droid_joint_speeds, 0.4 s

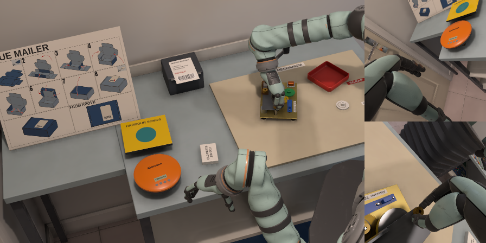R joints 36 67 -47 78 144 -108 -83, 375 -383 66, 0 0 -100, -61 79 0, 7, tips 14 26 105, 13 52 106, 6 38 52. L joints 18 -6 -19 131 43 -146 73, 392 103 193, 0 0 -100, -100 0 0, 81, tips 13 10 103, 18 -89 104, 3 -89 105. Torso joints 329. Base. Camera 83 775 1222, 33 -62 -71, -92 -39 -8

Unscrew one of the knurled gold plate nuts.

[-0.60, 0.39, 0.29, 0.50, -0.32, 1.58, 0.68, 0.86, -0.001, -0.011, 0.001, 0.000, 0.008, 0.000, 0.000, 0.000, 0.000, -0.01, 0.02, -0.01, -0.01, 0.00, 0.02, 0.00, 0.00, 0.000, 0.000, 0.000, 0.000, 0.000, 0.000, 0.000, 0.000, 0.000, 0.003, 0.000, 0.000, 0.000]
